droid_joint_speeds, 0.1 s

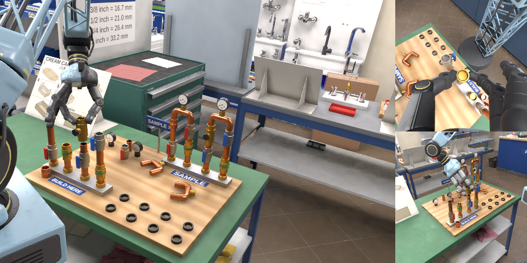R joints -33 45 23 93 -22 87 -90, 457 388 261, -27 -59 -76, -91 41 1, 21, tips 0 -20 175, 30 95 176, 0 25 177, -30 95 176. Torso joints 594. Base. Camera -1 -558 718, 65 63 -42, 72 -69 9

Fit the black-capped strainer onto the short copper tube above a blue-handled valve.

[0.00, 0.04, -0.01, -0.02, -0.02, -0.02, -0.01, 0.96, 0.000, 0.000, 0.000, 0.000, 0.000, 0.000, 0.000, 0.000, 0.000, 0.000, 0.000, 0.000, 0.000, 0.000, 0.000, 0.00]
